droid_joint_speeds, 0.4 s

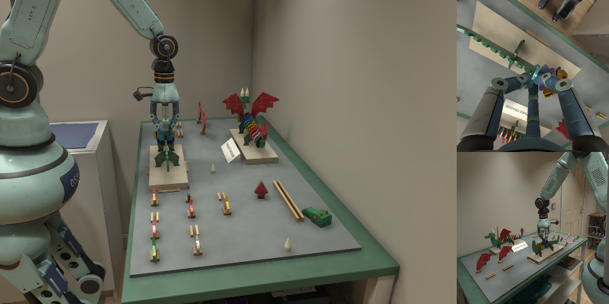R joints -10 15 123 -6 40 -80, 375 51 134, -4 -6 -100, -8 99 -6, 3, tips 0 -12 147, 7 5 145, -7 5 145. Torso joints 310. Base. Camera 449 -1036 514, 11 91 -39, 99 -11 1

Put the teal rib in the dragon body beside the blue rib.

[0.00, 0.07, 0.02, -0.01, -0.09, 0.02, 1.00, 0.000, 0.000, 0.000, 0.000, 0.000, 0.000, 0.000, 0.000, 0.000, 0.000, 0.000, 0.000, 0.000]
